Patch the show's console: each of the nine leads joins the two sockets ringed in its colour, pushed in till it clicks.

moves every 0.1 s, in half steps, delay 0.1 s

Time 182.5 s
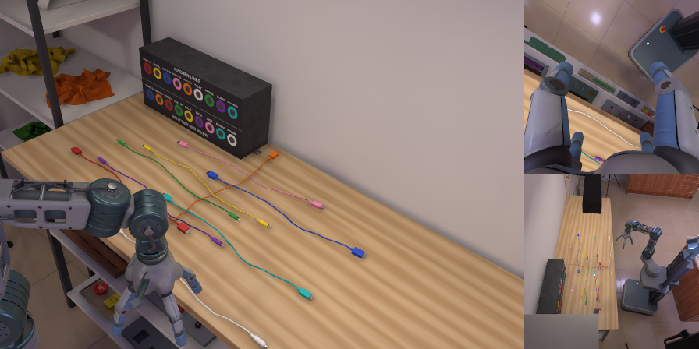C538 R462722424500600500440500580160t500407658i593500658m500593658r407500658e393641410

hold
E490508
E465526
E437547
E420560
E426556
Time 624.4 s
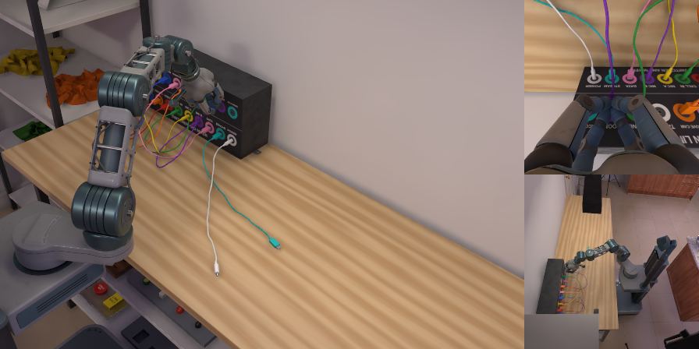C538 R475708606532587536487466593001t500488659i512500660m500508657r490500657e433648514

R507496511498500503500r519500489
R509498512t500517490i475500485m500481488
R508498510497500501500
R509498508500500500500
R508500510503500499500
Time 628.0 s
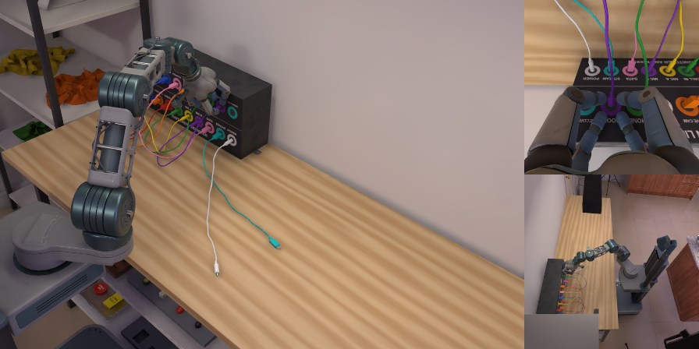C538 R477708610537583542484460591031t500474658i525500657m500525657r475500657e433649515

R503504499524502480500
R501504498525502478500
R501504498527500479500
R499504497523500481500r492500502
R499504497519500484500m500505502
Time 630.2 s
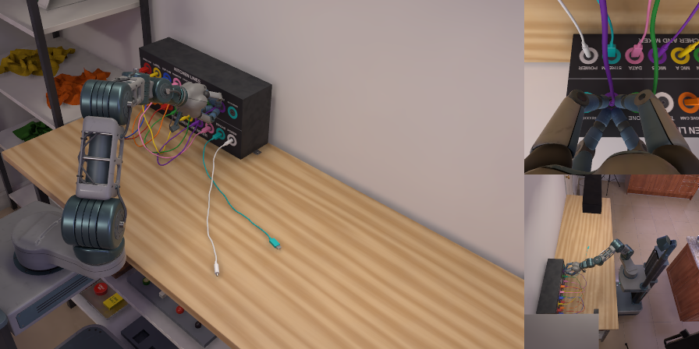C538 R477710609555553564472440575010t500482657i518500657m500511654r488500655e426648504

Rm500471476r529500476
Rt500524484
hold
hold
R498498499
hold
hold
R499500497
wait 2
R500500500
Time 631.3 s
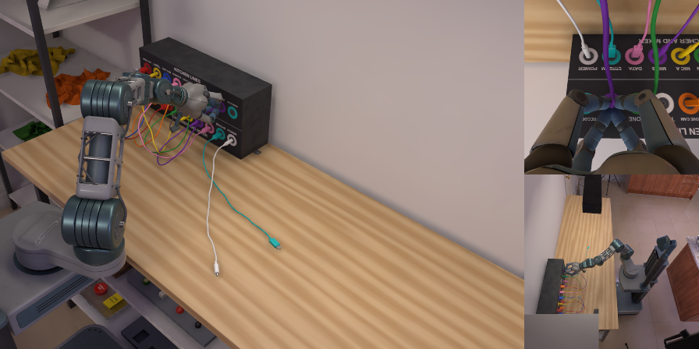C538 R477710609555553564471440575005t500484655i517500656m500508652r491500652e426648504

hold
R503498502501500498500
R506500506505500496500
R508500510506500494500e498514503
R512500512505500496500
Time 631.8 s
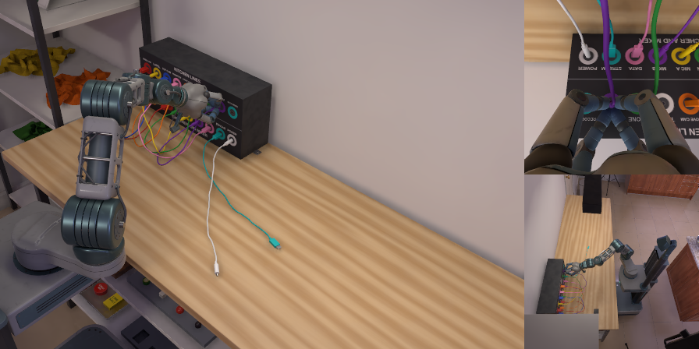C538 R477710609556552564471440574005t500484655i517500656m500508652r491500652e426649504

R513500513505500496500t500523485i463500470
R516500517508500495500
R517500518508502495500
R517500515507502497500
R514498516506500494500
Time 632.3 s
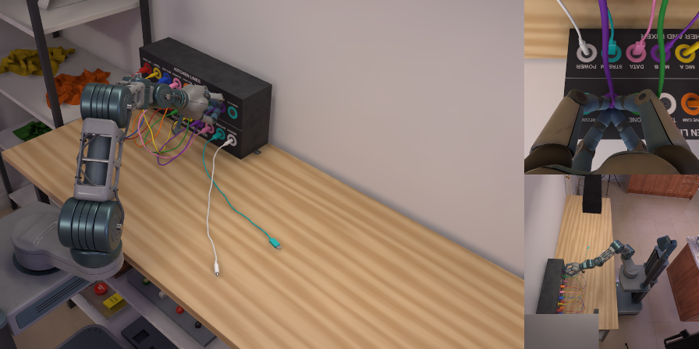C538 R478711610557548566469438572005t500484654i516500655m500508652r491500652e426651505

R517498518506500494500
R516498519t500524485i464500472
R518498520507500497500
hold
hold
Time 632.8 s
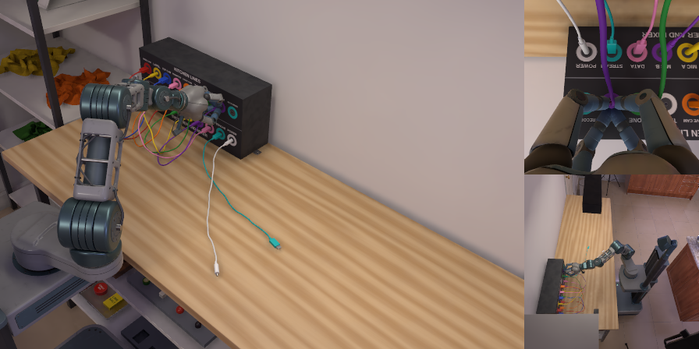C538 R478711611558546567468438571005t500484654i516500654m500508652r491500652e426652506

R513498513503500499500
R506498506
R502500501501500498500
R499500497500500500500
R498500496
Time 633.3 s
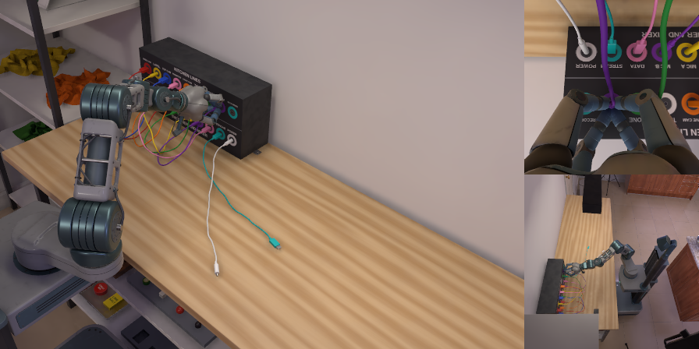C538 R478711610558546567467437571005t500484654i516500654m500508652r491500652e425651505

R496500495
hold
hold
hold
R497500498t500513493i480500488m500485489r516500489
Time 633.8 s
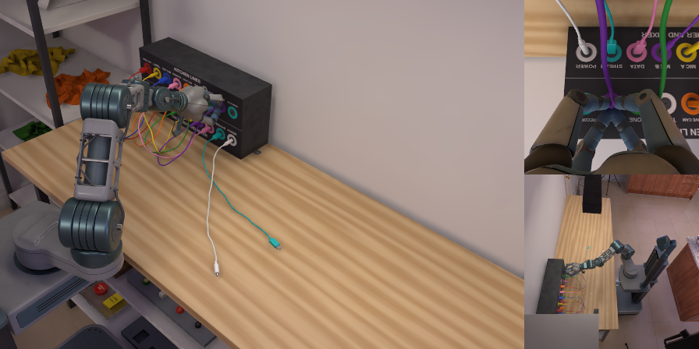C538 R478711610558546567468437571005t500484654i517500655m500508652r491500652e425651505

R498500499t500499500i499500500m500499500r501500500
R499500502t500498500i502500500m500502500r498500500
R501500503t500497500i503500500m500503500r497500500
Ri502500499
hold
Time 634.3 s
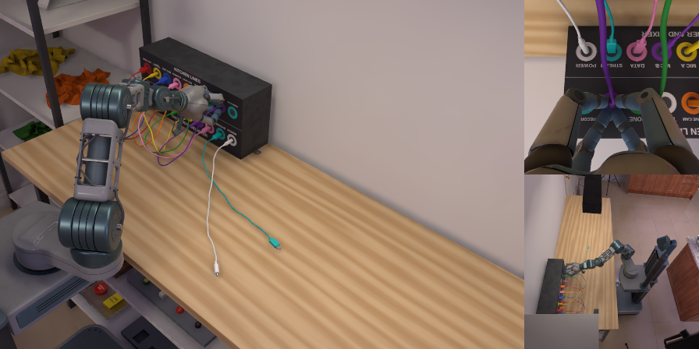C538 R478710610558546567468437571011t500481655i520500655m500511653r487500653e425651505

hold
R500500500
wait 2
R496496495
R489492487
R483486478495500504500
R476484471488502509500
R474484463482504515500t500499501i501500501m500507502r494500502
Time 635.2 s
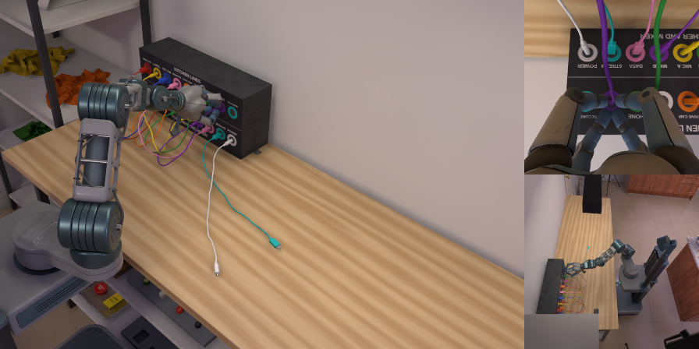C538 R477710609558546567468437571013t500480655i521500655m500512652r487500653e425649502

R474486451479508520500t500497502i503500502m500510504r491500503
R485490437479518520500t500496502i504500502m500511504r490500504
R497494428482528517500
R504498428487534513500t500498501i502500501r496500502
R510498426491536511500m500503501
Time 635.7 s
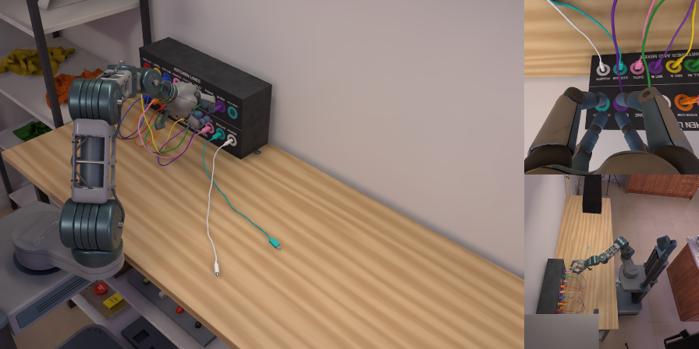C538 R471707595555564553484446582026t500476657i524500656m500522656r478500656e423643495

R514500427492538509500r498500501
R517500426492538509500m500501501r499500500
R516500428494538510500e496504495
R517500426494538510500
R516502423496538510500
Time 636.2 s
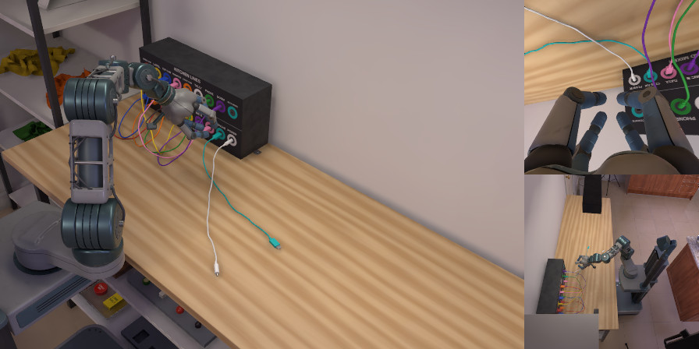C538 R474706575562573529516452586031t500475658i525500657m500525657r475500657e421641492

R517500426496540510500
R517502426496540510500
R516504428496538510500
R517506426499538509500
R517508426499538509500
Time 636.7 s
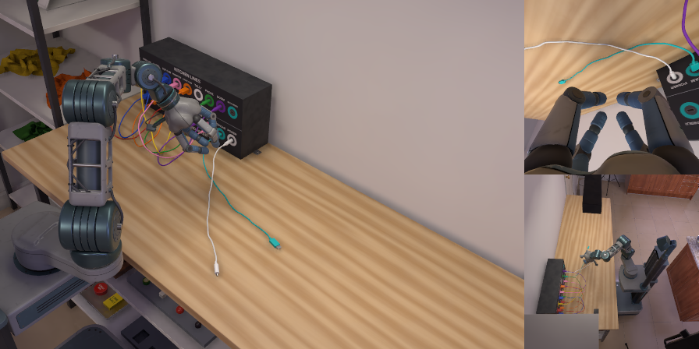C538 R478707553560580504552458574031t500475658i525500657m500525658r475500657e422641489

R516510428500538507500
R514514431499538506500
R513516433500538504500
R514520431501538503500
R514522431501540503500
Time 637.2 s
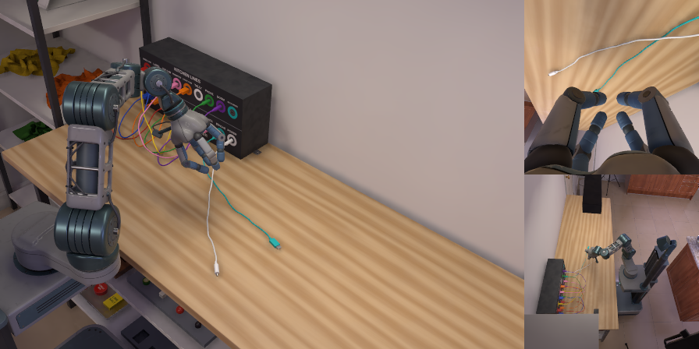C538 R481710533553584484577461551031t500475658i525500657m500525658r475500657e424640486

R513522433501540503500
R512522435501538503500e506512494
R513522433501538503500
R511522432501538503500
R514522436501538503500
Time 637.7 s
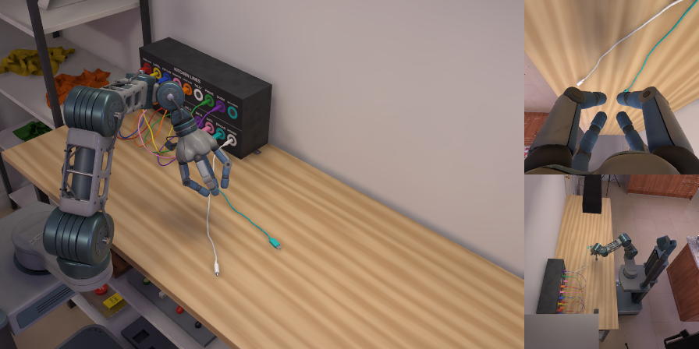C538 R484716514542585468591463520031t500475658i525500657m500525658r475500657e425642484

R512522435502538501500
R512522435502536501500
R510524434503536502500
R512524435503538502500
R513524433502538501500
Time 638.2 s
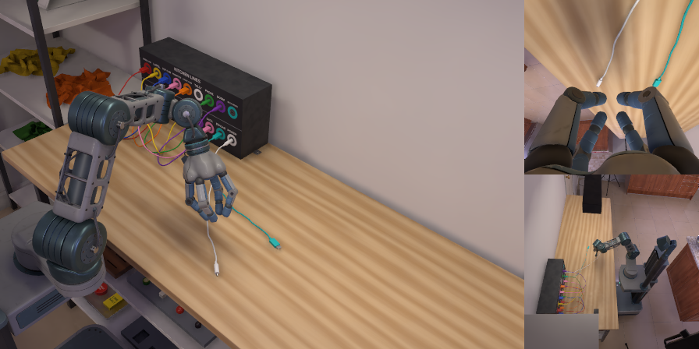C538 R487722496527586457592464487031t500475658i525500657m500525658r475500657e429644480

R512526435502536501500
R509528442502532501500
R507530450502524501500
R507530469502514501500
R503526483e500516493
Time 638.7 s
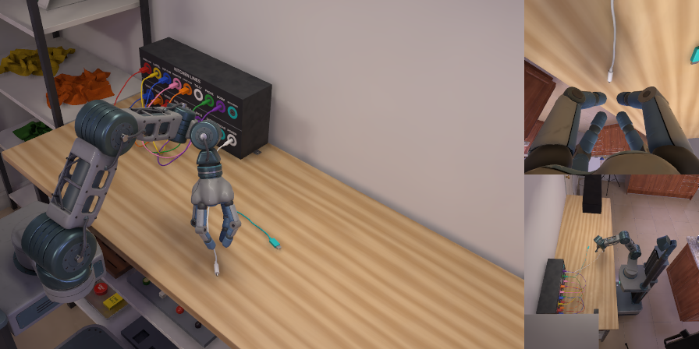C538 R489730480513587453584466459031t500475658i525500657m500525658r475500657e433647475

R500514496
R500504500
R502500501
hold
hold
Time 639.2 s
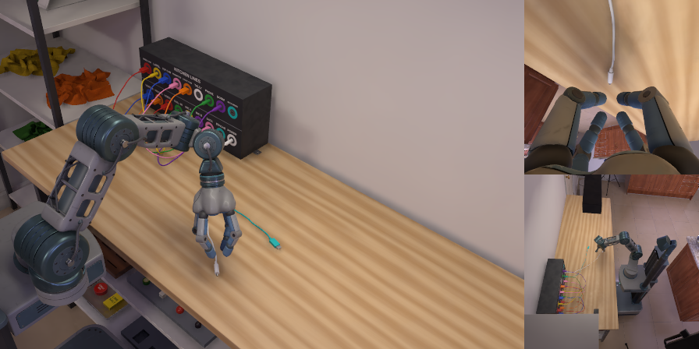C538 R489733478511587453584466457031t500475658i525500657m500525658r475500657e433649475

hold
R499512502500502500500
R497526501500506500500
R496540502500510500500
R498548503500512500500
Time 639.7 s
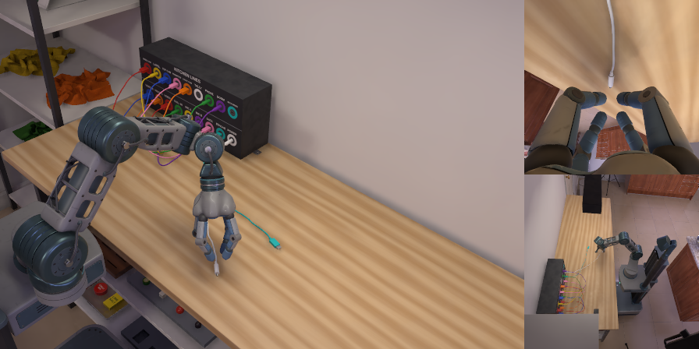C538 R489737478510587452582466454031t500475658i525500657m500525658r475500657e434650475

R499548502500508500500
R499542502
R500530500501502498500
R500518500
R500508500
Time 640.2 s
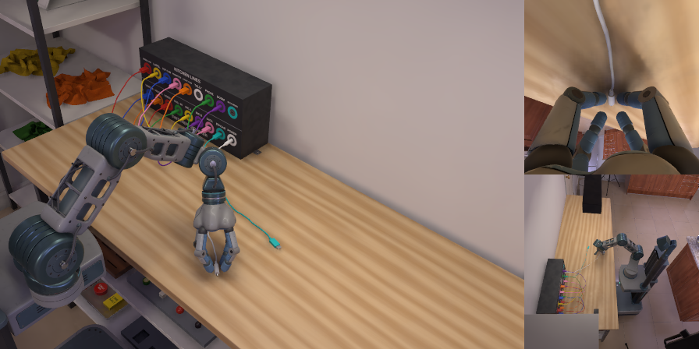C538 R489748478508587451579465450031t500475658i525500657m500525658r475500657e436656478

hold
Ri500500501
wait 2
R500500500
R500498500
R502498501t500498501i502500501
R501500503500498500500
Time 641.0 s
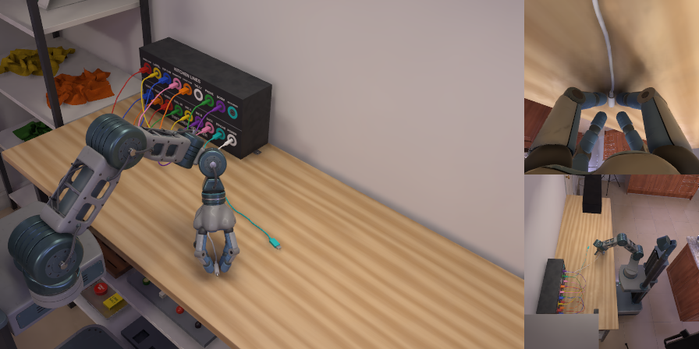C538 R489748479508587452579465450030t500476657i524500657m500525658r475500657e436656478

Rt500499500i501500500
hold
R500500500
Rt500505500i495500500m500494500r504500500
hold
Rt500505500i495500500m500494500r504500500
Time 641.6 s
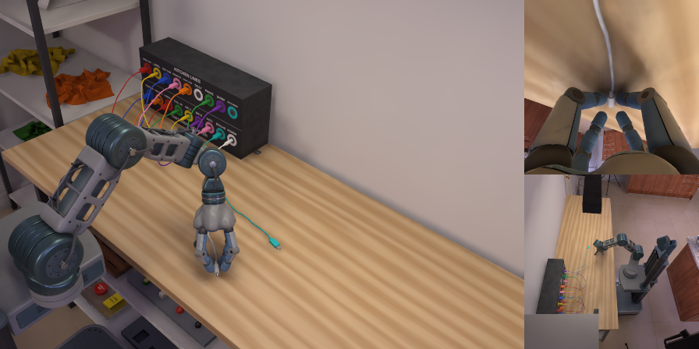C538 R489748479508587452580465451026t500478657i522500658m500523658r477500657e436656478

Rt500505500i495500500m500494500r504500500
Rt500505500i495500500m500494500r504500500
Rt500505500i495500500m500494500r504500500
Rt500505500i494500500m500494500r504500500
Rt500506499i494500499m500494499r504500500
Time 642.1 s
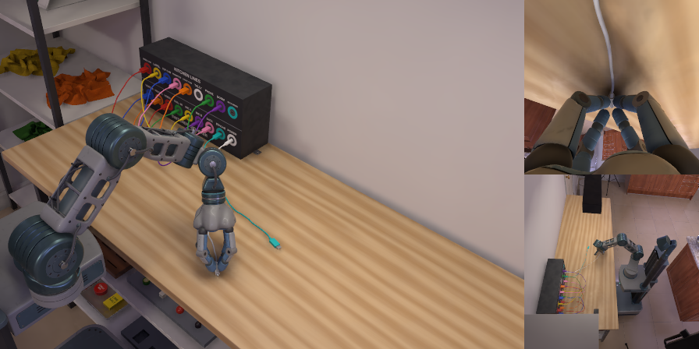C538 R489748479508587452580465451010t500484658i516500658m500514658r482500657e436656478

Rt500506499i493500499m500494499r504500500
Rt500507499i492500498m500494499r505500500
Rt500501499i491500498m500496500r505500500
R501500498i491500498r505500500
Rr506500499
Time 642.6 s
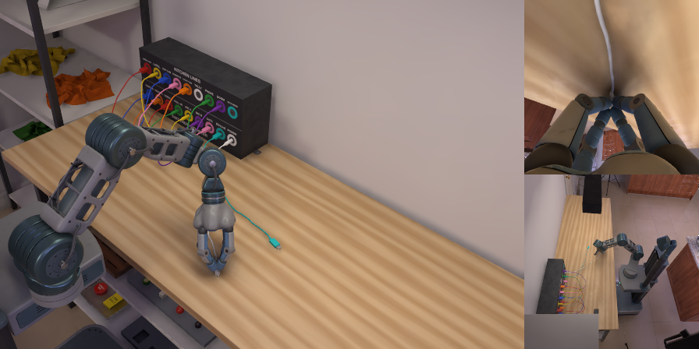C538 R489748479508587452580465451003t500487659i514500660m500509658r486500658e436655478

Rt500502499r507500499
Rt500506497i488500493m500491495r508500495
Rt500513494i478500487m500481489r518500489
Rt500519489i469500479m500472481r527500481
Rt500520488i468500478m500471480r528500481
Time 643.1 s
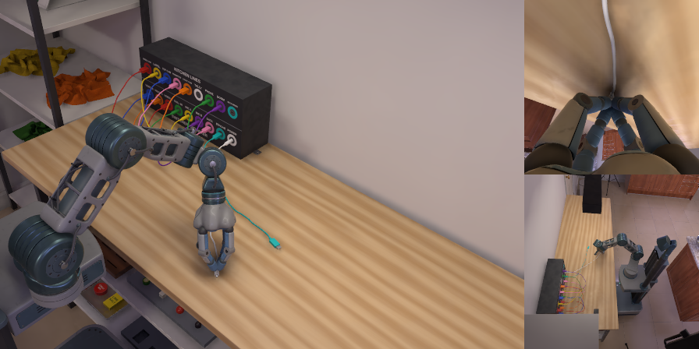C538 R489748479508587452580465451002t500486658i512500660m500508658r489500658e436655478

hold
R500502500t500515492i475500485m500479487r520500488
Rt500510495i482500490m500486492r513500493
Rt500511494i481500489m500485491r514500492
Rt500513493i478500487m500482489r517500490
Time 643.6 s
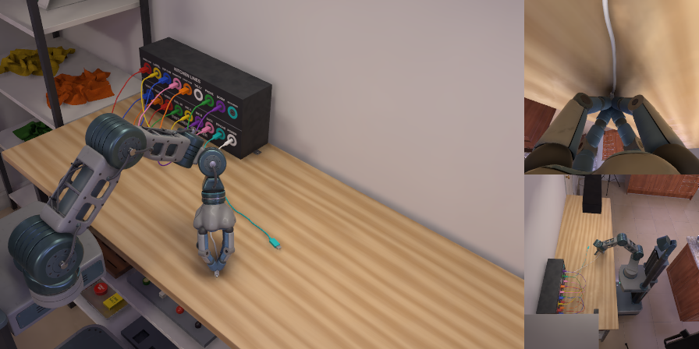C538 R489748479508587452580465450002t500486658i512500660m500508658r489500658e436656478

Rt500515492i475500485m500479487r520500488
Rt500516491i473500483m500477485r523500486
Rt500518490i470500481m500474483r525500484
Rt500520488i468500478m500472480r527500481
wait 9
R500492500
R500482500
R500464500t500515492i475500485m500480487r520500488
R498448503t500510495i482500490m500487492r513500493
R493436519499492502500
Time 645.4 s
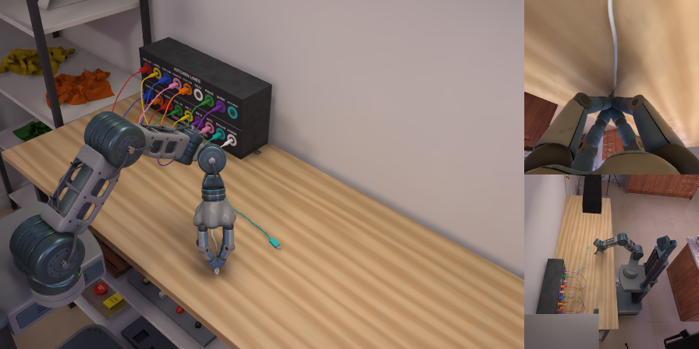C538 R489744479508587452580465451002t500486658i512500660m500507658r490500658e436654477

R487434537499482502500t500512494i479500488m500483490r516500491
R478444555500472500500t500514492i477500486m500480488r519500488
R472456565498466499500t500516491i474500484m500478486r521500487e471484517
R470464573498462499500t500514493i476500486m500480488r519500489
R472470577499462502500t500512494i479500488m500483490r516500491
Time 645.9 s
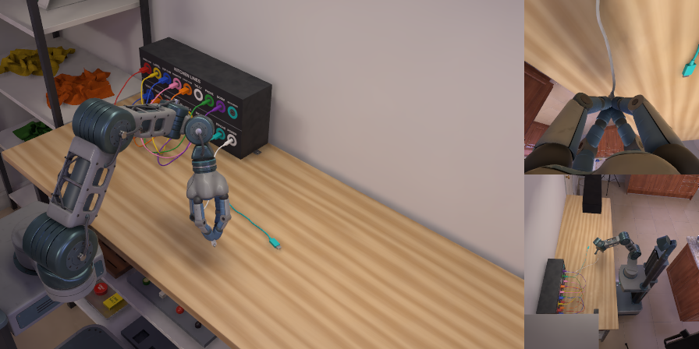C538 R485728490517588455588466466002t500486658i512500660m500507658r489500658e430646478

R471472574499462502500t500510495i482500490m500486492r514500492
R472474572500462500500r513500492
R472472572500462500500
R471472574500462500500
R471472574500462500500
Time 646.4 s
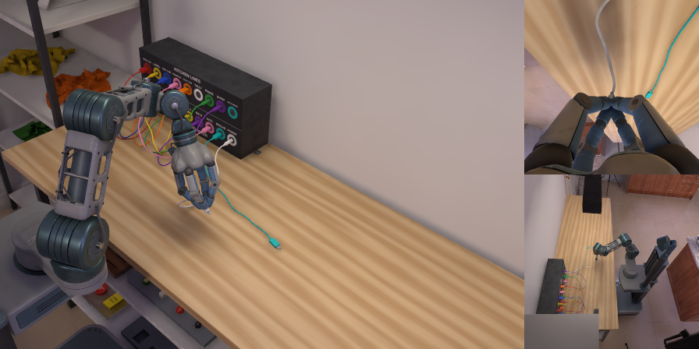C538 R479721508530587462594466496002t500486658i512500660m500508658r489500658e425643483

R471472574500462500500
R471474574500462500500
R471474574500462500500
R470478573500462500500
R468480572500464500500
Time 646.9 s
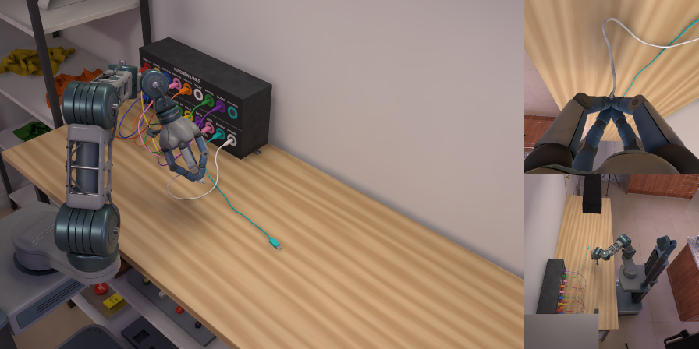C538 R471713530543587477588466533002t500486658i512500660m500508658r489500658e423641488

R467484573500462500500
R466486575500462500500
R464488574500462500500
R464488574500462500500
R464488574500462500500
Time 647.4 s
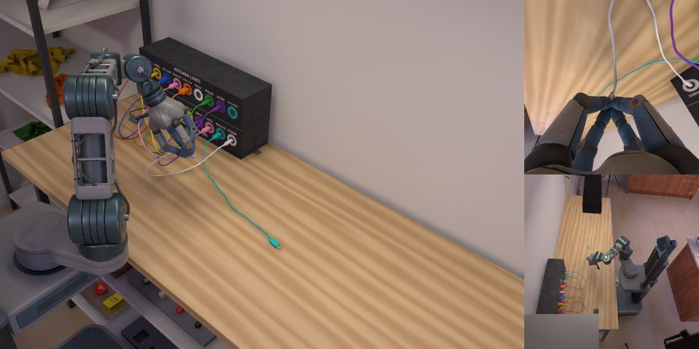C538 R462709550548587492572466561002t500486658i512500660m500508658r489500658e421640495

R463490576502462501500
R464492574502462501500
R464490574500462500500t500511494i481500489m500484491r515500492
R464490574500462500500t500510495i482500490m500486492r514500493
R465490577502462501500
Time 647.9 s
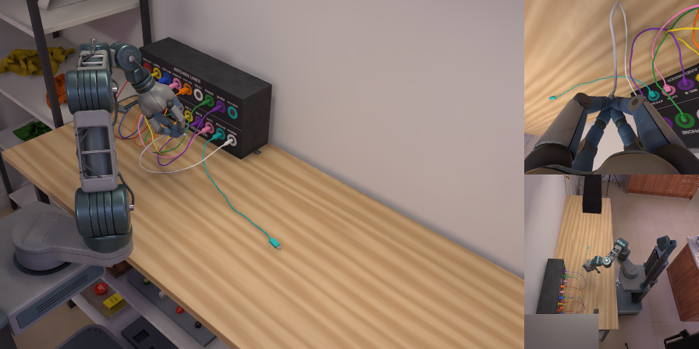C538 R454706569548588508549466580002t500486658i512500660m500508658r489500658e419640502

R468492575503462499500t500511494i481500489m500484491r515500492
R473494575503460499500t500513493i478500487m500482489r518500490
R483498578500460500500t500515492i475500485m500479487r520500488
R492502577500462500500t500516491i473500483m500477485r523500486e505518531
R502508581502462501500t500518490i470500481m500474483r525500484
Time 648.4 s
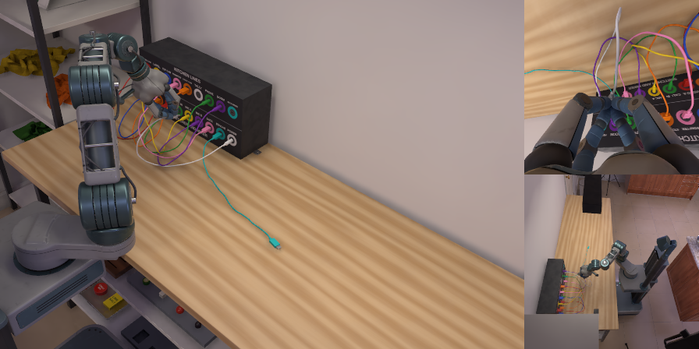C538 R445705590542588524518466592002t500486658i512500660m500508658r489500658e418642510

R511514582502462501500t500520488i468500478m500472480r527500481
R523516582502464501500
R529514579502470501500m500473481r527500482
R534508568502480501500
R537504555502490501500
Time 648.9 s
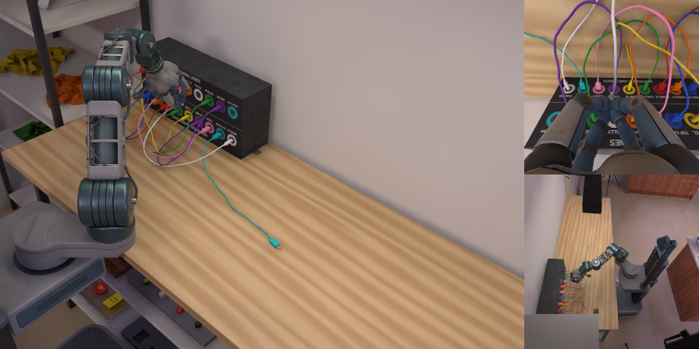C538 R449708614531588537484467593001t500486658i512500660m500507658r490500657e423648521

R532502540
R522500525t500517490i471500482m500476484r523500485
R512500512t500512494i479500488m500483490r516500491
Rt500510495i482500490m500486492r513500493
hold
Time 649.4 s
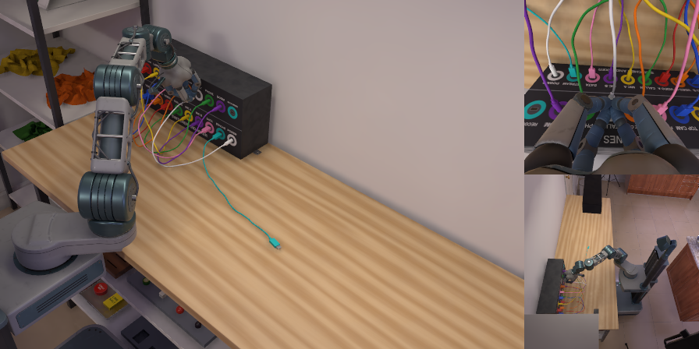C538 R455708624528588538480466592002t500486658i512500660m500507658r490500658e426651529

Rm500486492
hold
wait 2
R504498505500498500500
R508496510499498502500
R509498512
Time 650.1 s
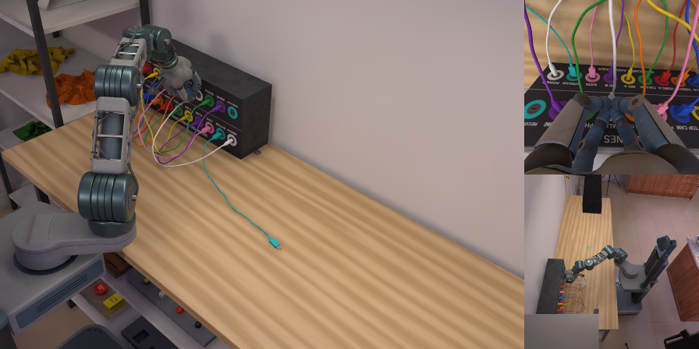C538 R455708624529588539480466592002t500486658i512500660m500508658r489500658e426651529

R507498511
R506500509501500498500
R506500506505500496500
R506500506510500492500
R504498505512500491500e496504479
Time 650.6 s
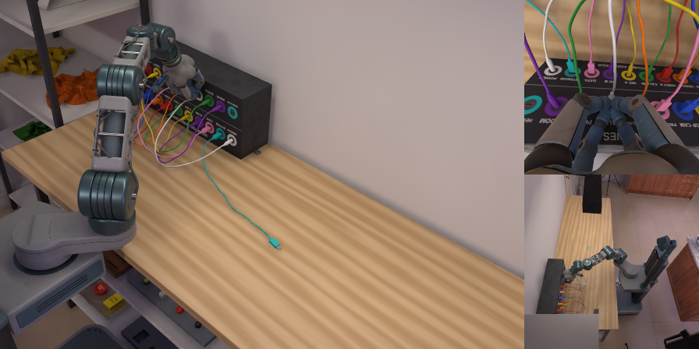C538 R458708627529587539479466592002t500486658i512500660m500508658r489500658e427652531

R504500505511500493500t500512494i479500488m500483490r516500491
R505500503508500495500t500514493i476500486m500481488r519500489
R505498503505500496500t500516491i474500484m500478486r521500487
Rt500517490i471500482m500476484r524500485
Rt500519489i469500480m500473482r526500483
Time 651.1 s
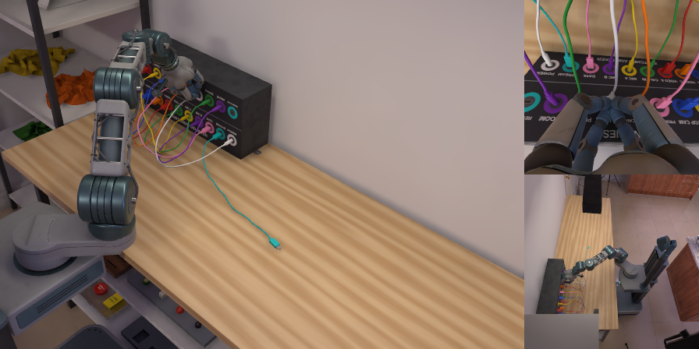C538 R458708627533583545477460589002t500486658i512500660m500507658r489500658e426652528

Rt500520488i468500478m500472480r527500481
hold
Rm500473481r527500482
Rt500519489i469500480m500474482r525500483
Rt500510493i481500487m500487489r514500490
Rt500496497i501500495m500507497r496500497
Rt500489500i512500498m500517500r486500500
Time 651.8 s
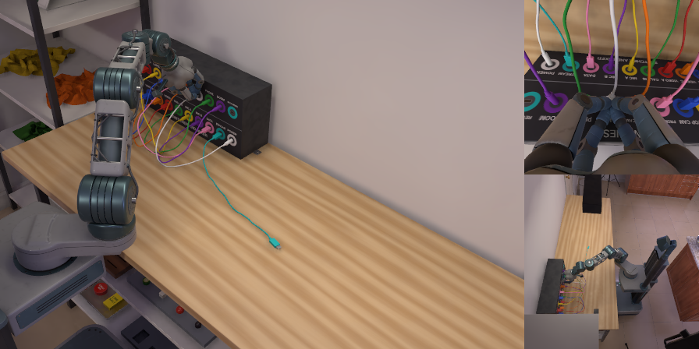C538 R458708627534582546477460589003t500486657i512500659m500508657r489500657e426652528

Rt500488501i513500499m500517501
Rr488500502
Rt500497500r489500503
Rm500505501r489500503
Rt500501500m500505502r488500504
Rm500505502r487500504
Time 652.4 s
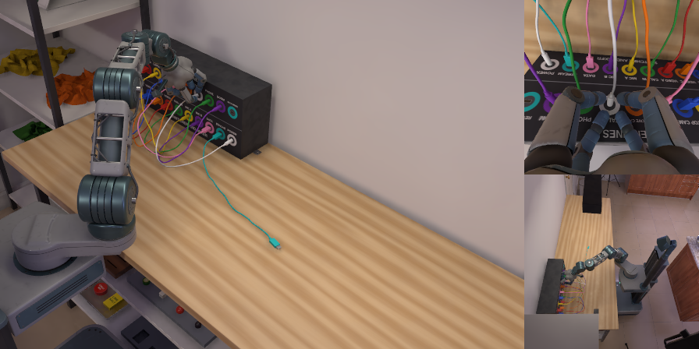C538 R458708627534582546477460589029t500474657i525500657m500522656r481500655e426652528

R506496501m500505502r486500504
Rm500506502r485500505
Rr485500505
R507498504m500505502r484500505
R507498504503502499500r483500505
R507498504507502497500
R506500501511502493500r482500506
